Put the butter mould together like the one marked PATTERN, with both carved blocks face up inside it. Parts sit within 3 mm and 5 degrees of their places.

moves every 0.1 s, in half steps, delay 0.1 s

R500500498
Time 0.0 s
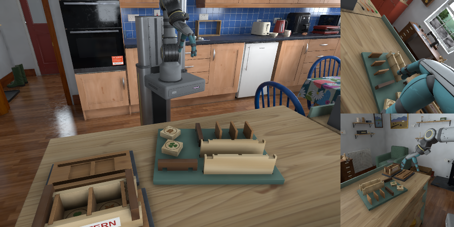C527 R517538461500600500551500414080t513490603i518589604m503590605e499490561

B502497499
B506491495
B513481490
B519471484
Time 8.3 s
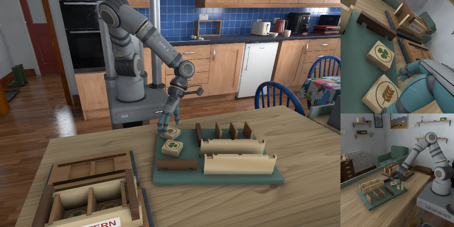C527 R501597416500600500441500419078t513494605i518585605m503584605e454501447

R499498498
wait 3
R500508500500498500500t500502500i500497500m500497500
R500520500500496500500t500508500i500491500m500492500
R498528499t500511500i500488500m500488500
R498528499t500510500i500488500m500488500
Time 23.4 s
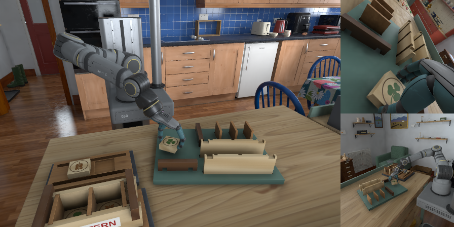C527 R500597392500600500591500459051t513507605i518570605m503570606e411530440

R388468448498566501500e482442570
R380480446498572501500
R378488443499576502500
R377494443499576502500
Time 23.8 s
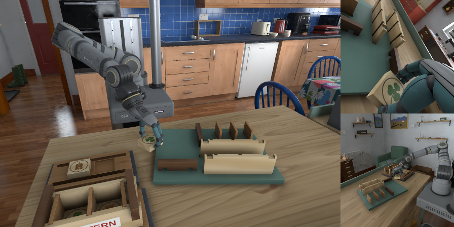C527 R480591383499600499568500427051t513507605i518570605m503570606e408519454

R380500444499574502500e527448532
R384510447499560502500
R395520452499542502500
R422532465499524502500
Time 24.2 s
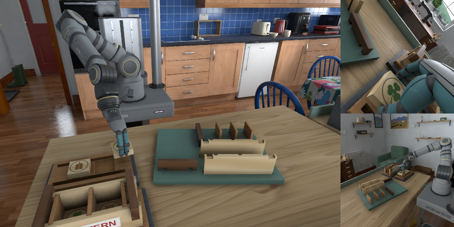C527 R460591374499600500535501406051t513507605i518570605m503570606e411513458

R454538478
R482530491
hold
hold
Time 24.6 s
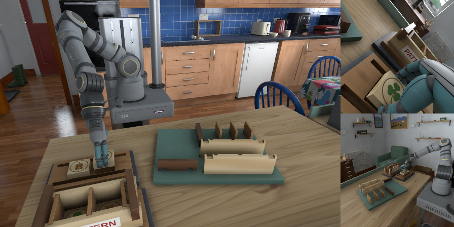C527 R452596370498600500528501404051t513507605i518570605m503570606e410514456

R500500500
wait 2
R501500498500498500500
R501502496498496499500
R501506496
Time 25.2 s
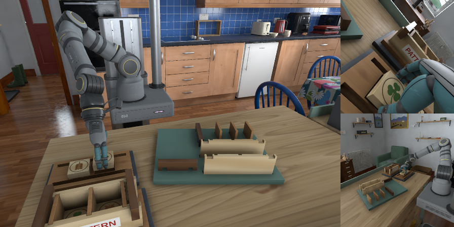C527 R452597370498600500528500404051t513507605i518570605m503570606e410514456

R501510498
R502512499
R502514499
R500514500
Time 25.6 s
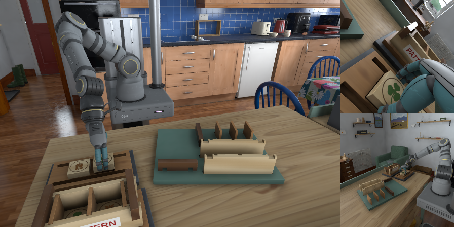C527 R452599370498600499529500404051t513507605i518570605m503570606e410515455

R500512500
hold
hold
hold
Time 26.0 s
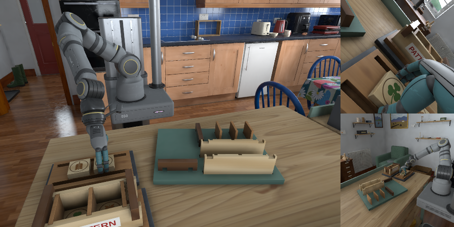C527 R452600370498600499529500404051t513507605i518570605m503570606e410515454

Rt500513499i499492500m501494499
R500500500t500504500i500497500m500498500
Rt500499500i500501500m500501500
R500498500t500499500i500501500
R500494500t500499500i500502500m500502500
R501488498t500498500i500502500m500503500
R501474498t500494500i500506500m500507500
R501464498t500494500i500507500m500507500e492496514
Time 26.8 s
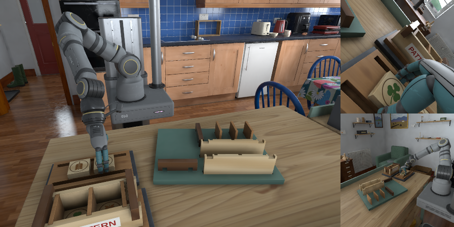C527 R452600370498600499529500404056t512504605i518573606m503573606e410515455

R498468499t500496500
hold
hold
hold
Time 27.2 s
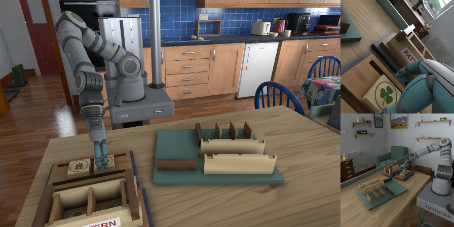C527 R452595370498600499529500404068t512499605i518580606m503580606e409514457

hold
R510480501t500505500i500495500m500495500
R524462502t500510500i500490500m500490500
R556448508500502500500t500511500i500489500m500489500
R586448512500504500500t500510500i500489500m500488500
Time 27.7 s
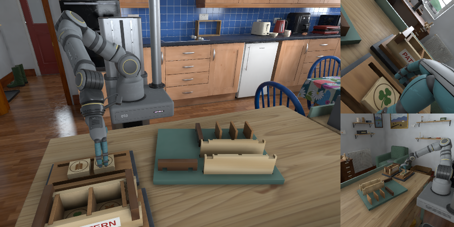C527 R454591370498600499529499404055t512505605i518573606m503573606e411512458

R620456517500508500500t500509500i500496500m500495500e569456483
R639468520500512500500t500503500i500495500m500494500e581458474
R651478523500516500500t500503500e590466464
R655484524501516498500t500500499i500498500m500499500
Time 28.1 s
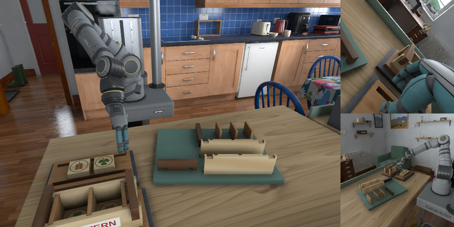C527 R474584373498600499524500403038t513513605i518565606m503564606e424505454

R657488523501516498500t500506499i500496499m500498499
R657490523501516498500t500502500i500499500m500500499
R657490523501516498500t500504500i500496499m500498499e591512443
R657490525501516498500t500499500i500501500m500501500e594524442
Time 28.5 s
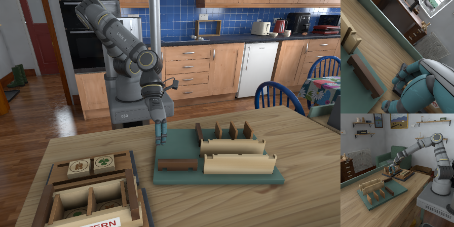C527 R500582377498600500515500401033t513517604i518562605m503562605e440504446

R657492525501516498500t500499500e598534441
R657494525501516498500m500501500e609542448
R657498525501516498500e615550456
R651504523499514498500e621556466
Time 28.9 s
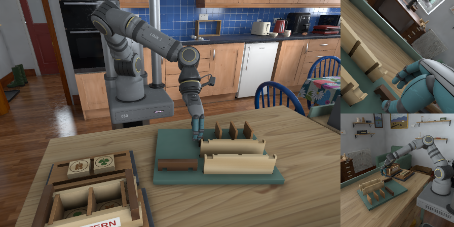C527 R526581380499600500505501400034t513516604i518563605m503563605e457510436

R635512523e612558476
R613522519498504499500
R577530514500502500500
R544534507
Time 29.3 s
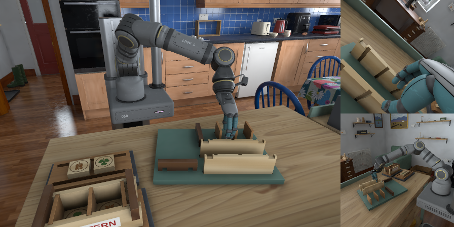C527 R548583384500600500500500400034t513516604i518563605m503563605e474519433

R518526503
hold
hold
hold
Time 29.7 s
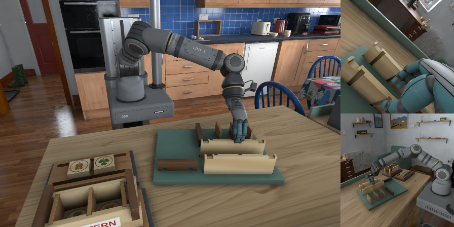C527 R552587385500600500499500400034t513516604i518563605m503563605e477522433

R498514499t500503500i500498500m500498500
R498530499t500505500i500496500m500496500
R498542499i500496500
R498542499t500504500i500496500m500496500
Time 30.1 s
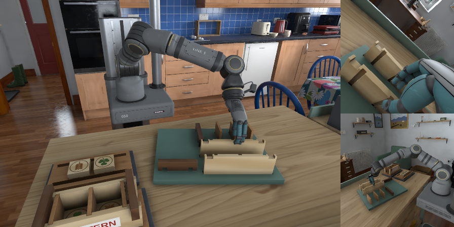C527 R552590385500600500499500400028t513519604i518560605m503560605e477523432

Rt500504500i500496500m500496500
R498514499i500496500m500496500
Rt500504500i500496500m500496500
Ri500496500m500496500
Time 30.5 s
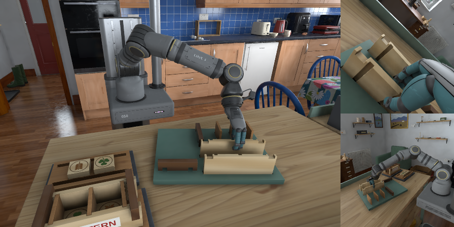C527 R552595385500600500499500400019t513523604i518555605m503556605e478524432

Rt500504500i500496500m500496500
Rt500504500i500495500m500496500
Rt500504500i500495500m500496500
Rt500504500m500496500
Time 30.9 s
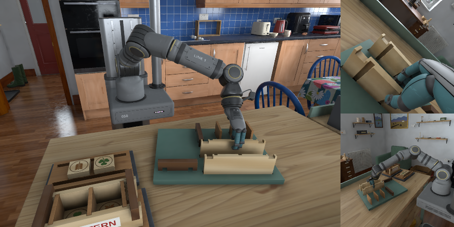C527 R552595385500600500499500400012t513527604i518551605m503552605e478524432

Rt500503499i500498499m500500499
R498494499t501508497i500496498m500499499
R498476499t501513495i499493497m500498498
R496450501i499492497m500497499
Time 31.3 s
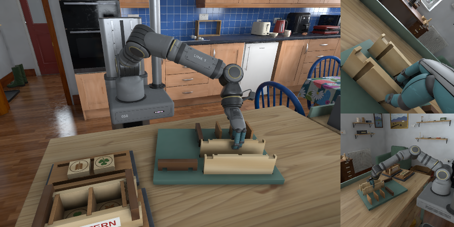C527 R552595385500600500499500400008t513529604i518550605m503550605e478524432

R482418499500506500500i499491497m500496499e477468510
R461400498501514498500
R429406496502532499500
R404426495505552497500
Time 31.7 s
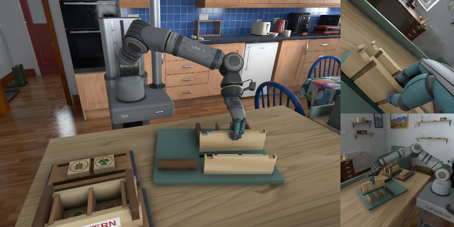C527 R549582384500600500495500400007t513530604i517549605m503550605e473517434

R393452497507570498500
R396472495507578496500
R400486496505582495500e478488505
R404492495505584495500
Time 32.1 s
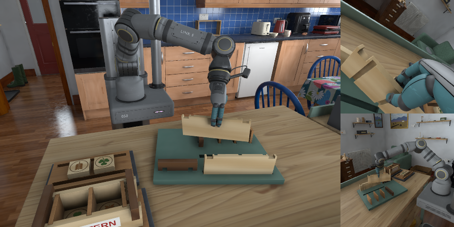C527 R534574384503600503464504407007t513530604i517549605m503550605e468512437

R404496495505584495500
R406498496504584493500
R404500495502584492500
R405500498502584492500e471494499
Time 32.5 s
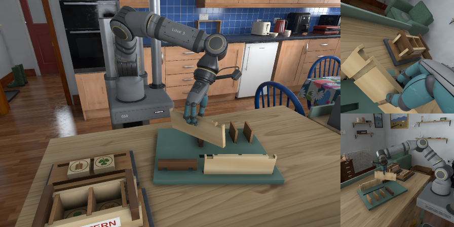C527 R519573383508600503425508434007t513530604i517549605m503550605e464511437

R405500498502584494500e470496496
R405500498502584494500e468496498
R405500498500582494500e467494502
R408500496498582493500e466494503
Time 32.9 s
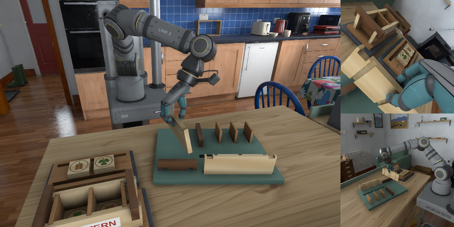C527 R501574383514599498402513483007t513530604i517549605m503550605e458509437

R407500498498582493500e464494505
R407500498496582493500
R407500498495582495500e474486514
R407498498495582495500e484482521
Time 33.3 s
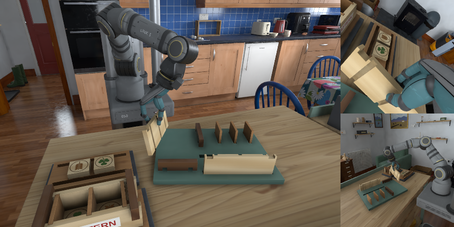C527 R488574382515598490404517524007t513530604i517549605m503550605e453508438

R410500497495584497500e491482520
R410500497493584496500e492482521
R407502498494582498500e501484519
R403504499494580498500e519482524
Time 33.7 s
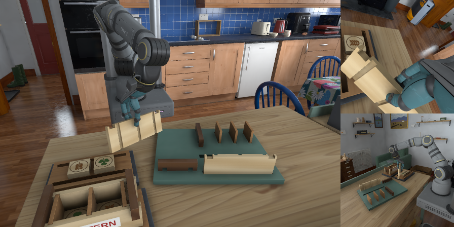C527 R470574381509597479431522569007t513530604i517549605m503550605e451504442

R391506498494574498500m501495498e520486520
R379508495492564498500e509490513
R375518494494546500500e491498502
R386530495
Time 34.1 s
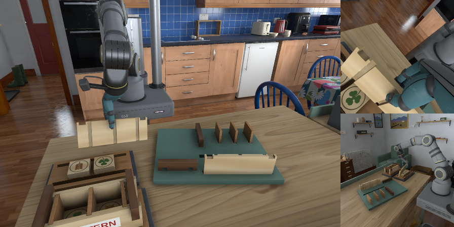C527 R452575381501596473466525590007t513529604i517549605m504550605e452503445

R420538498499510502500
R454540500
R482528499
R494514500500500500500
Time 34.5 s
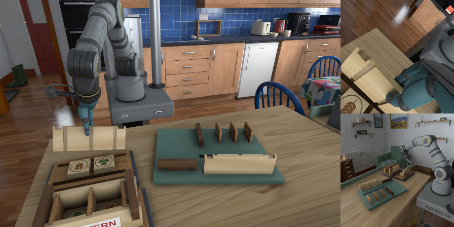C527 R439582380498596473473526593007t513529604i517549605m504550605e450504443

hold
R500500500
hold
hold
R500502500
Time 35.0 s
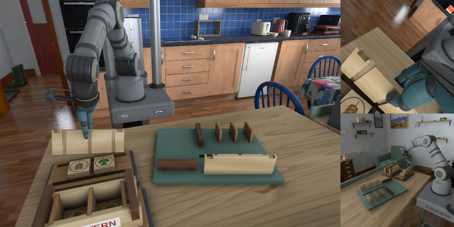C527 R439583380498596473473526593007t513529604i517549605m504550605e450504443

R498506499502500499500
R499510498503500497500
R497512497505502495500
R497512495505502495500
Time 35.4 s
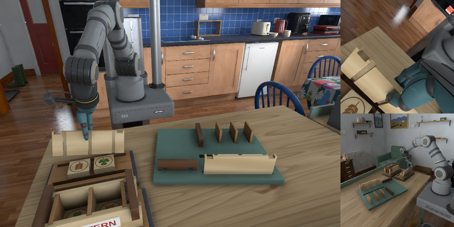C527 R438584380499597474473525593007t513529604i517549605m504550605e449505441

R499514498505502495500
R499514496
R499514498
R499512498501500498500
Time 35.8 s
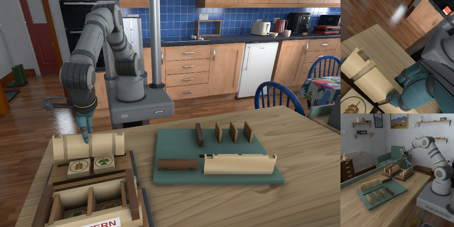C527 R438587380501597477474523594007t513529604i517549605m504550605e449507440

R501510502
R503506505504500501500
R504502501510500503500
R505500495515500504500
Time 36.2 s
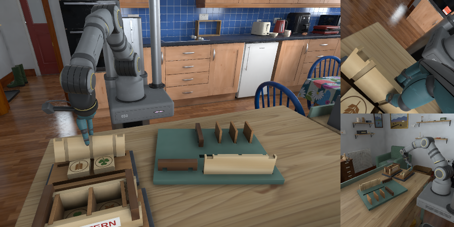C527 R439588380501597478474522594007t513529604i517549605m504550605e449507439

R505502487519500505500
R507502483521500506500
R507504483521500506500
R504506485520500503500
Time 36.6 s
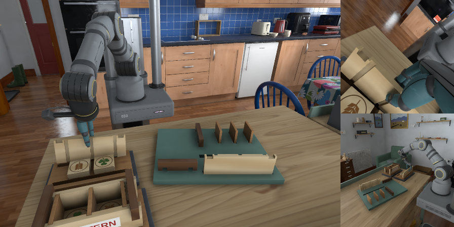C527 R440589378498599490474509596007t513529604i517549605m504550605e450515432

R502508486518500503500
R502508486516500500500
R499508487515500498500
R497510489514500495500
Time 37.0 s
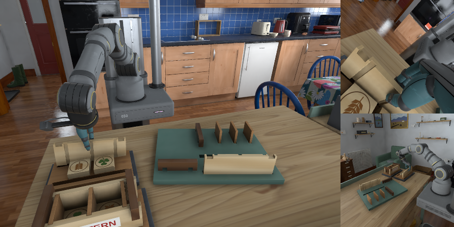C527 R440590376497600500474499597007t513529604i517549605m504550605e451523427

R494512492510500492500
R493512496507500489500
R492510498505500489500
hold
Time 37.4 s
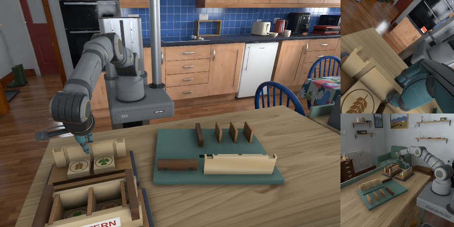C527 R439592375503600506474495596007t513529604i517549605m504550605e449528424

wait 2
R500500500t502510497i500493497
Rt501504499i500497499m500498499
Rt500499500i500501500m500501500
hold
R500498500t500499500i500502500m500502500
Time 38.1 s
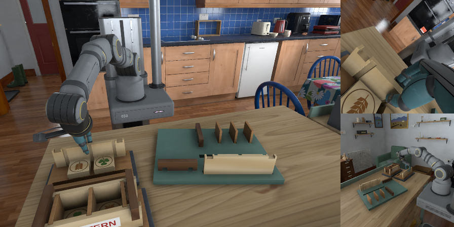C527 R439592375504600506474495596010t513528604i517550605m504551605e449529424

R500494500t500498500i500502500m500502500
R500474500t500496500i500504500m500504500
R502452499500496500500t500490500i500510500m500510500
R517432498500484500500i500510500
